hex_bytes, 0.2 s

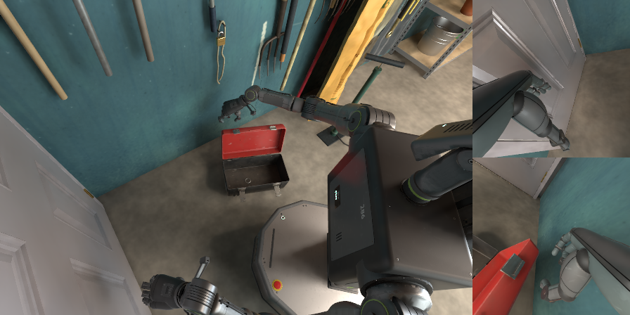R 58 1158 953, -2 99 10, -98 0 -19, 40, tips 18 16 139, 18 95 141, 7 52 88, -12 48 78, -25 46 71. L -137 963 63, 0 100 0, 98 0 -18, 114, tips 18 13 147, 25 -124 148, 5 -124 149, -15 -125 145, -33 -123 122. Camera 1509, 7 85 52, 100 -9 0

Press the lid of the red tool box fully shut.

80280080E800800800A64800800800800800800800800800800800800800800800800800800800800800000800800800800800800800800800800800800800800800
